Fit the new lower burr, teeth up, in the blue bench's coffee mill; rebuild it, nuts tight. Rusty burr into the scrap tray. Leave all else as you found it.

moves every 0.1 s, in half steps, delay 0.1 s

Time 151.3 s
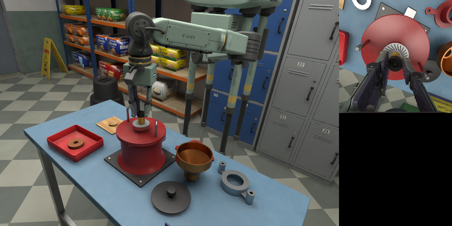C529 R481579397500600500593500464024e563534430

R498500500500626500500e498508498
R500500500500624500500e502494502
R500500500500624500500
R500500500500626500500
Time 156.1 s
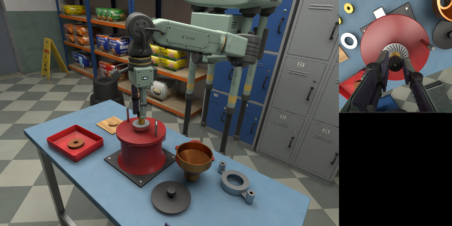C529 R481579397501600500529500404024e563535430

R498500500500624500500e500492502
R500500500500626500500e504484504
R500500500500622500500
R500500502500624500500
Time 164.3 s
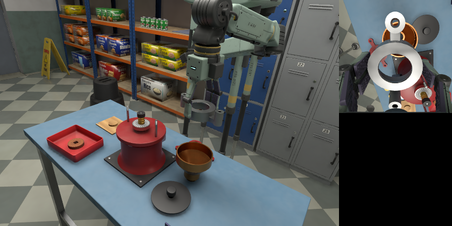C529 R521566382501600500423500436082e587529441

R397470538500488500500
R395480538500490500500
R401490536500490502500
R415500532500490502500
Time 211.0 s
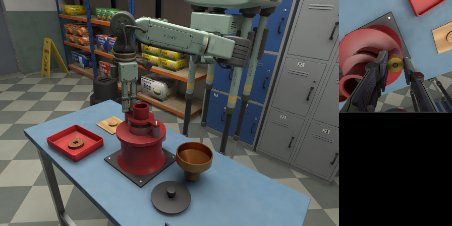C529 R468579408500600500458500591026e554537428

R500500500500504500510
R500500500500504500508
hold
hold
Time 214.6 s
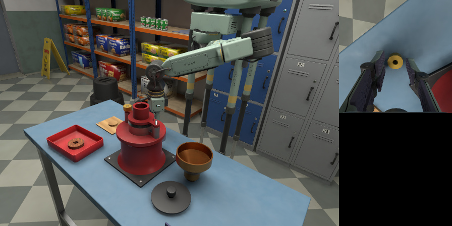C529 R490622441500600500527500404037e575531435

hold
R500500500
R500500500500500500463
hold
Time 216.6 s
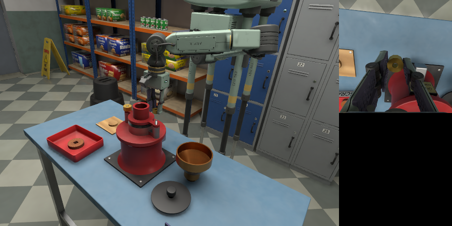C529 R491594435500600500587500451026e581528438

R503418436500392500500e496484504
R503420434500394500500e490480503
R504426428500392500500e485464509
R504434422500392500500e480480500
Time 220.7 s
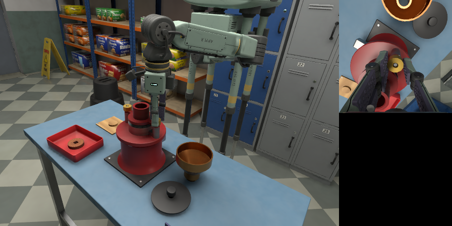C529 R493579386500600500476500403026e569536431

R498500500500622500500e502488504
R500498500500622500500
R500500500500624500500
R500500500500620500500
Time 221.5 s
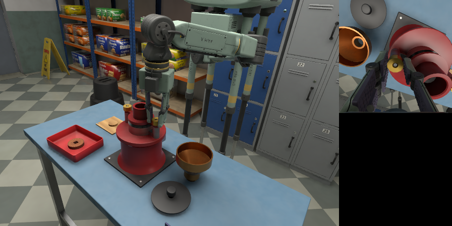C529 R493579386500600500407500537026e569536431

hold
hold
R500500500500452500510
R500500500500402500508
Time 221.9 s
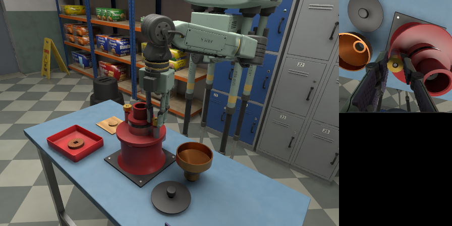C529 R493579386500600500408500538026e569536431

R500500500500380500500e501476508
R502500500500378500500
R502500500500376500500
R500498500500374500500
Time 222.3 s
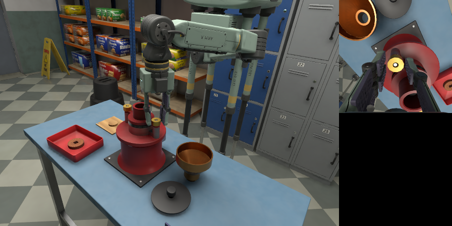C529 R493579386501600500410501456034e569532433

R500498500500374500500
R500500500500376500500
R500500500500374502500
R500500500500378500500
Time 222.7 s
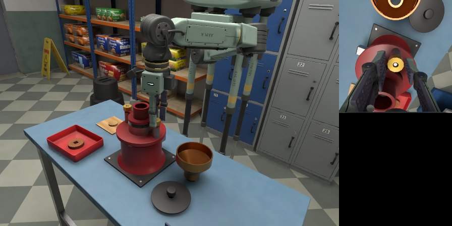C529 R493579386500600500480501402034e569528434

R500500500500380500500e502490504
R500500500500376500500e502498500
R500500500500376500500
R500498500500376500500e502504500
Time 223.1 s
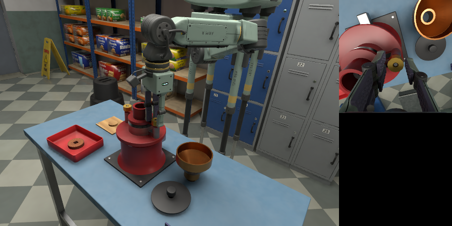C529 R493579386500600500564500423034e569525435

R500498500500378500500
R500502500500376500500e502506498
R500498500500374500500e502504498
R500500500500378500500
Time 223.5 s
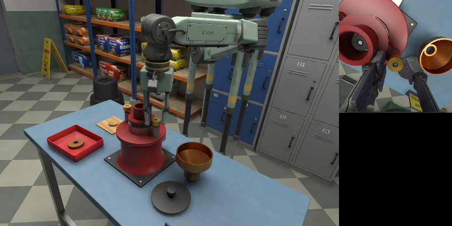C529 R493579386500600500600500501034e569525435

R500500500500378500500e500502500
R500500500500376500500
R500500500500376500500e500504498
R500498500500376500500e502506498
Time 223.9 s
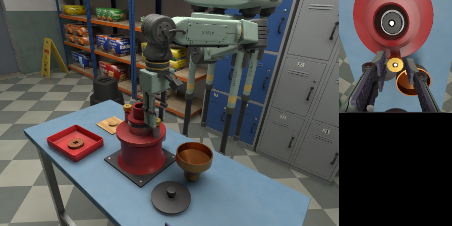C529 R493579386500600500563500578034e569525435

R500500500500374500500
R500500500500394500466
R500498500500478500500
R500500500500566500500
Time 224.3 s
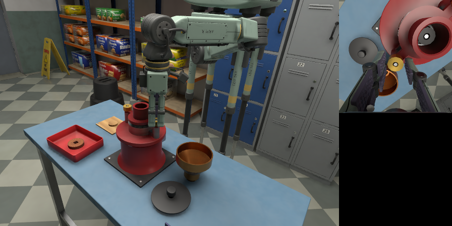C529 R493579386500600499489501599030e569523436

R500502500500614500500
R500502500500622500500
R500502500500624500500
R500502500500622500500
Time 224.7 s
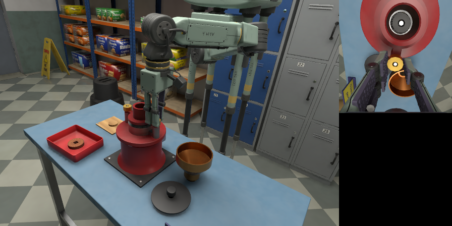C529 R493579386500600500563500578026e570527434

R500502500500622500500e499528490
R500502500500624500500
R500502500498622500500
R500502500500622500500
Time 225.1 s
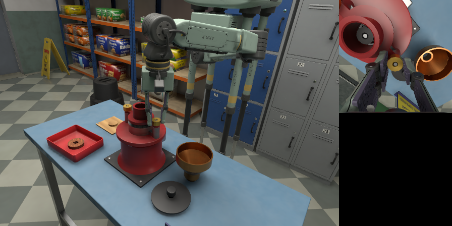C529 R493579386499600500600501500026e570532433

R500502500500624500500
R500502500500626500500
R498502500500622500500e498506498
R498502500500624500500e500494502
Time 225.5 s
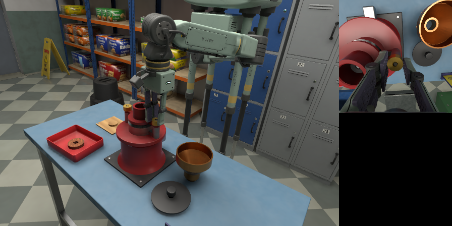C529 R493579386500600500562500422026e570536432

R500502500500624500500
R500502500500622500500
R500502500500622500500
R500502500500624500500e504490504
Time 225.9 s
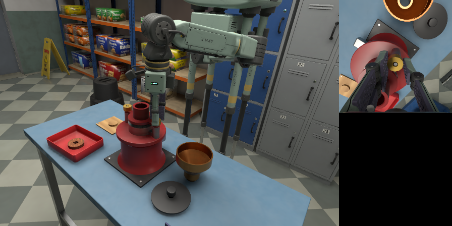C529 R493579386500600500479501402026e569536431

R500502500500626500500
R500504500500626500500
R500504500500626500500
R500504500500626500500e502494502
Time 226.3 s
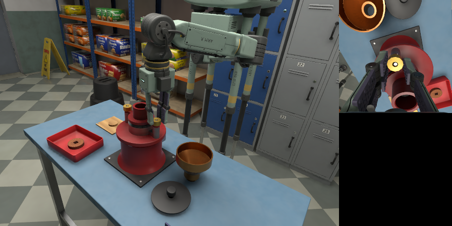C529 R493579386500600500410500456026e569536431

R500504500500622500500
R500504500500604500510e504498502
R500504500500526500508
R500502500500436500500
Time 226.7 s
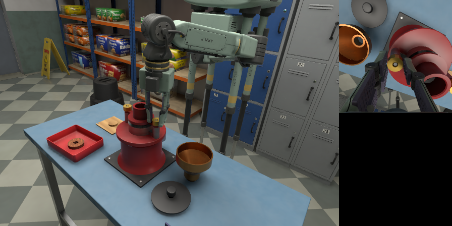C529 R493579386500600500405500531030e569536431

R500498500500388500500
R500498500500378500500
R500500500500374500500
R500498498500376500500
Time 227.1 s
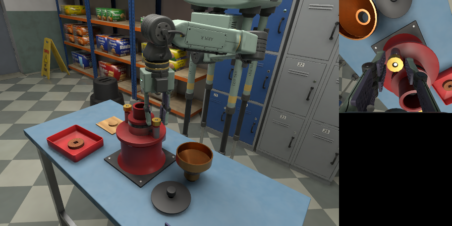C529 R493579386500600500411500455034e569533432

R500500500500376500500
R500500500500378500500
R500500500500376500500
R500498500500376500500
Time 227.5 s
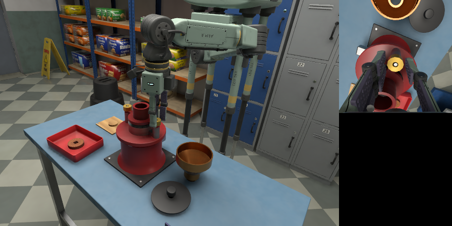C529 R493579386500600500480500402034e569529434

R500500500500378500500
R500500500500376500500e502496502
R500500500500378500500
R500500500500376500500e504504500
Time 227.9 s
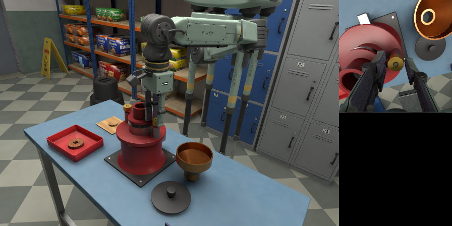C529 R493579386500600501554500416034e569525435

R500500500498376500500e502504498
R500500500500376500500
R500500500500374500500e500500500
R500500500500378500500e500502500
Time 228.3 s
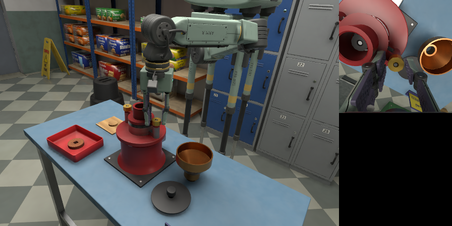C529 R493579386500600500600500501034e569525435

R500502500500376500500e500498502
R500500500500374500500e502502500
R500498500500376500500
R500500500500376500500
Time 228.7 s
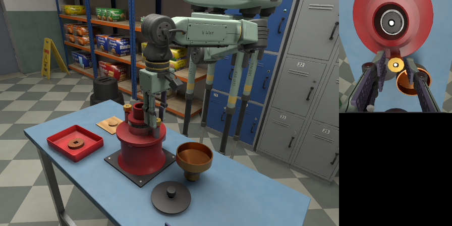C529 R493579386500600500563500578034e569525435

R500500500500376500500e495478508
R500500500500386500500
R500500500500424500500
R500500500500470500500
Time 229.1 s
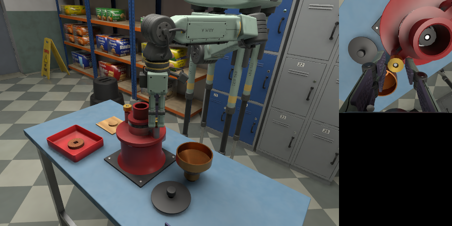C529 R493579386500600500484500599034e569521436

hold
hold
R500500500500552500466
R500500500500600500500
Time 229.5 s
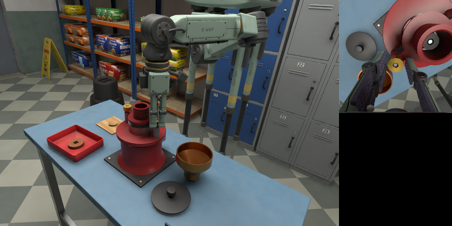C529 R493579386500600500478500597034e568520437

R500500500500624500500
R500500500500622500500
R502500500500622500500
R500500500500624500500
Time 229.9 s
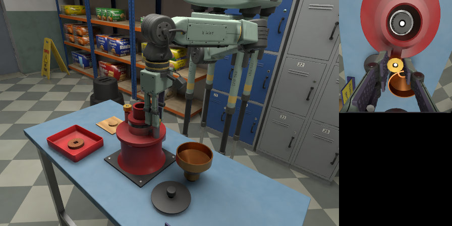C529 R493579386500600500563500578026e569525435

R500500500500622500500
R500502500500622500500
R500502498500624500500
R500502500500624500500
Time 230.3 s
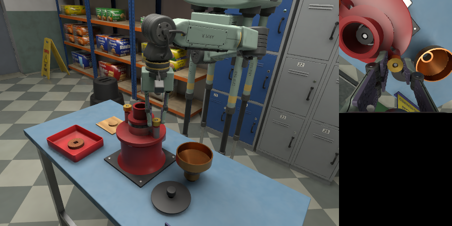C529 R493579386500600500599500511026e570530433

R500502500500624500500
R500502500500624500500
R498502500500622500500
R498502500500624500500
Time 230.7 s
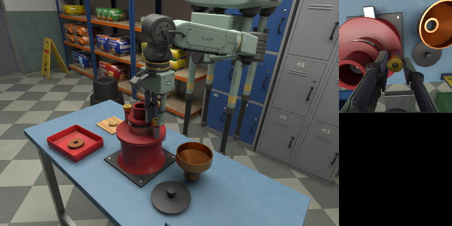C529 R493579386500600500563500422026e570534432

R498502500500626500500
R498502500500624500500e502496502
R498502500500624500500
R500502500500622500500
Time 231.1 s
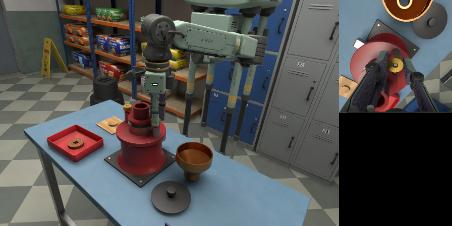C529 R493579386500600500478500402026e569536431

R498502500500624500500
R500502500500626500500e500490502
R500502502500624500500
R500502500500622500500
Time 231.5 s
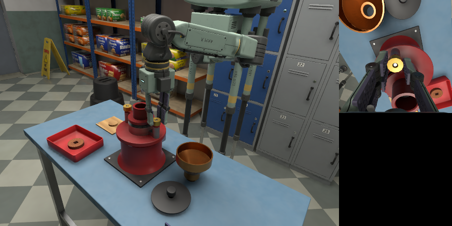C529 R493579386500600500410500456026e569536431

R500502500500624500500
R500502500500608500510
R500502500500526500508
R500502500500434500500
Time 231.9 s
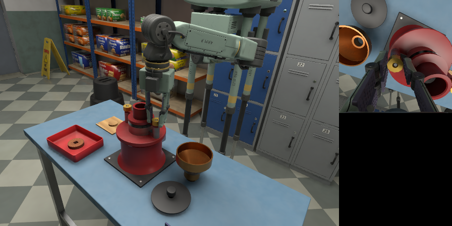C529 R493579386500600500404500528027e569538431

R500500502500386500500
R500498500500376500500
R500500500500374500500
R500500500500374500500
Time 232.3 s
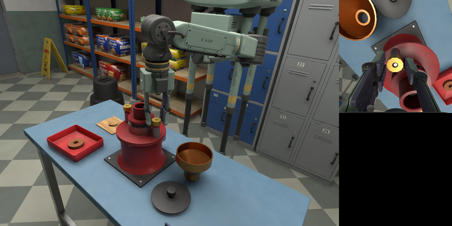C529 R493579386500600500411500455034e569536432

R500500500500376500500
R500500500500376500500
R500500500500378500500
R500500500500376502500
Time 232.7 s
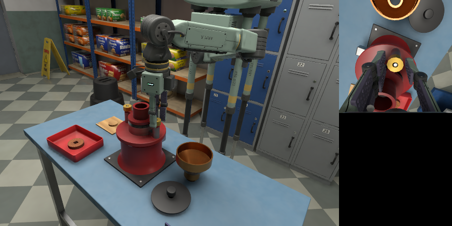C529 R493579386501600500479500402034e569532433

R502498500500378500500
R500498500500378500500
R500500500500376500500
R500500500500374500500e502490504
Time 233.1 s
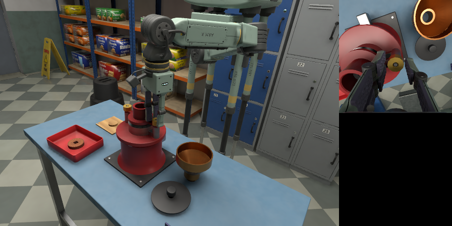C529 R493579386500600500553500415034e569527434

R500500500500378500500
R500500500500378500500e500490504
R500500500500376500500e502504500
R500500500500378500500
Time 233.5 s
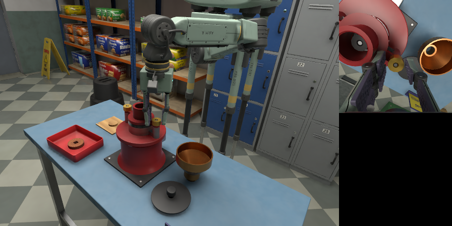C529 R493579386500600500600500501034e569524435

R500500500500376500500e500500500
R500498500500374500500e500504498
R500500500500376500500
R500502498500394500466e500496502
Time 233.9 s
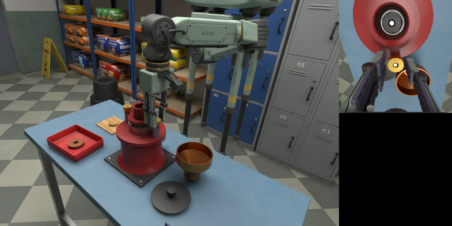C529 R493579386500600500562500579034e569525435

R500500500500476500500
R500502500500564500500
R500500500500614500500
R500500500500624500500
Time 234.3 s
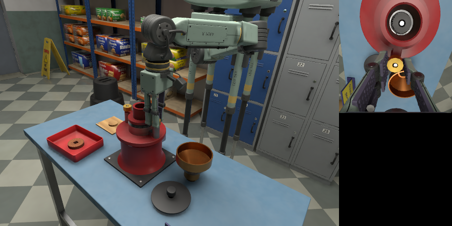C529 R493579386500600500563500578027e569526435

R500500500500624500500
R500500500500624500500
R500500500500624500500e501528492
R500500500500620500500
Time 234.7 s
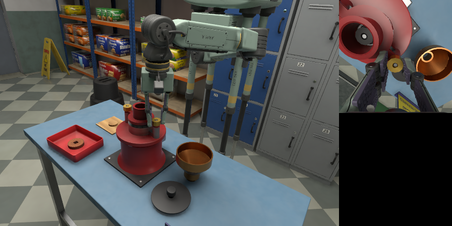C529 R493579386500600500600500499026e570531433

R500502500500622500500
R500500500500624500500
R500500500500624500500
R498500500500624500500
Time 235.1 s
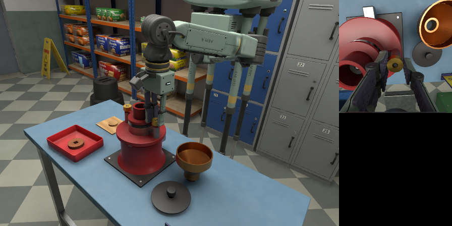C529 R493579386500600500563500422026e569535432

R498500500500624500500e500492502
R500500500500624500500
R500500500500622500500
R500502500500624500500
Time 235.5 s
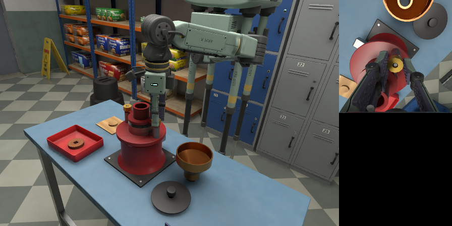C529 R493579386500600500478500402026e569536431

R500500500500622500500e500490502
R500502500500626500500
R500502500500622500500
R500502500500624500500
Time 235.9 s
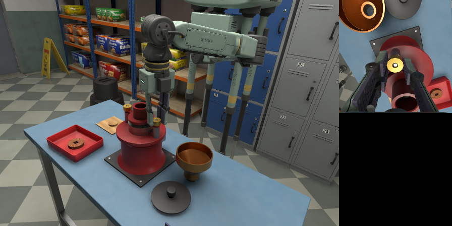C529 R493579386500600500411500455026e569536431

R500502500500624500500e500498500
R500502500500618500500e502484504
R500502500500576500500
hold
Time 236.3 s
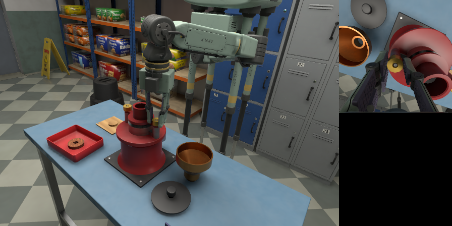C529 R493579386500600500407500537026e570536431

hold
hold
R500502500500546500500
R500502500500586500500
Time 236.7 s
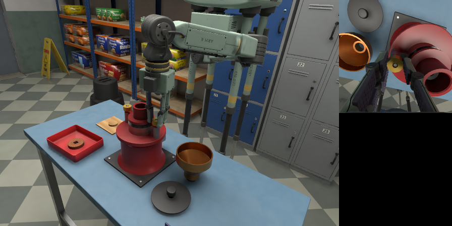C529 R493579386500600500410500544026e570535432

R500502500500566500500
R500502500500528500500
hold
hold
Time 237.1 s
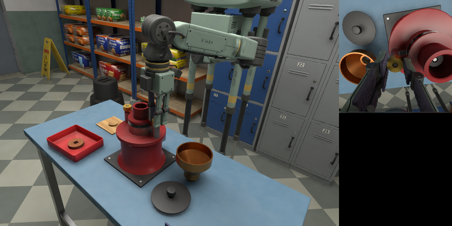C529 R493579386500600500434500575026e570537431

R500502500500450500510
R500502500500400500508
R500500500500378500500
R500498500500378500500
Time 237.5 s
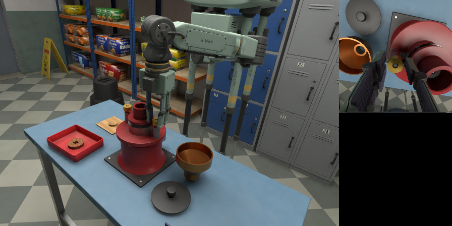C529 R493580386500600500413500549033e570536431

R500498498500380500500
R500500500500378500500
R500500500500378500500
R500500500500394500466e499476508
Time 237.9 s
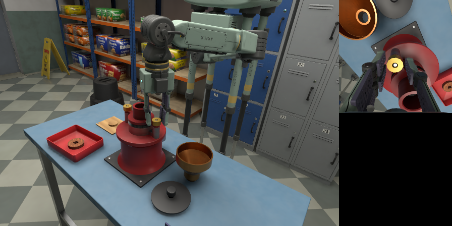C529 R493579386501600500407500464034e569532432

R500500500500476502500
R500500500500566500500
R500500500500614500500
R500500500500624500500
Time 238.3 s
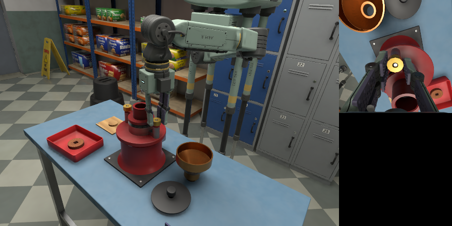C529 R493579386500600500411500455027e569531433

R500500500500626500500
R500500500500614500500
R500500500500574500500
hold
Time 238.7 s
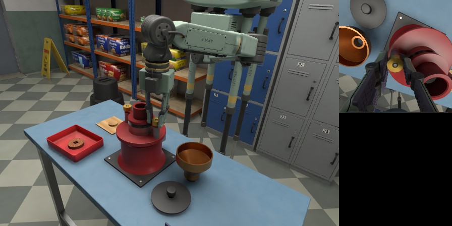C529 R493579386500600500407500537026e570535432

R500500500500504500500
hold
R500500500500508500500
R500500500500546500500
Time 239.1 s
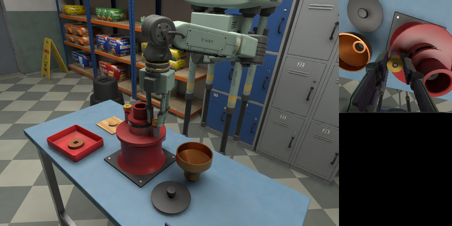C529 R493579386500600500409500542026e570536432

R500500500500580500500
R500500500500566500500
hold
hold
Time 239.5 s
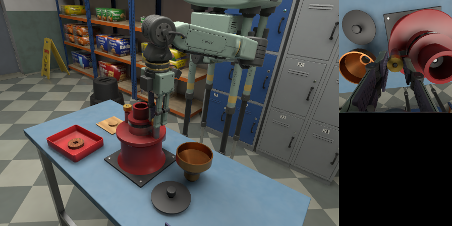C529 R493579386500600500434500575026e570537431

hold
R500500500500452500510
R500500500500402500508
R500500500500378500500
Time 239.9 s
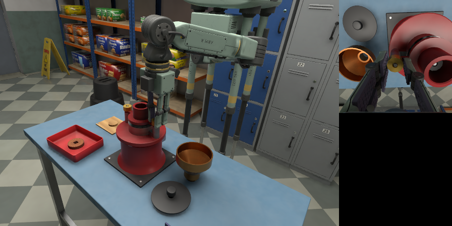C529 R493579386500600500419500558028e570537431

R500500500500380500500
R500500500500380500500
R500500500500376500500
R500498500500378500500
